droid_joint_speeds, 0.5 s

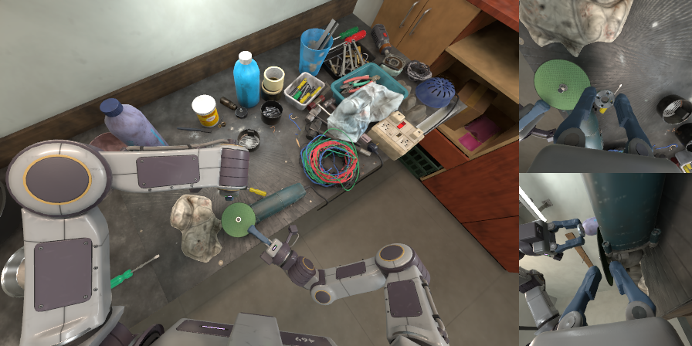R joints 51 27 44 111 -68 6 -54, 268 32 69, 53 85 4, 2 4 -100, 13. L joints 118 11 59 101 69 -22 91, 369 110 132, 0 15 -99, 100 9 1, 27. Torso joints 476. Base. Camera 216 6 690, 36 4 -93, 11 -99 0

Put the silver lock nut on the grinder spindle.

[0.00, 0.00, 0.00, 0.00, 0.00, 0.00, 0.00, 0.82, -0.02, -0.04, 0.18, 0.41, -0.03, 0.07, 0.72, 1.00, 0.000, 0.000, 0.000, 0.000]
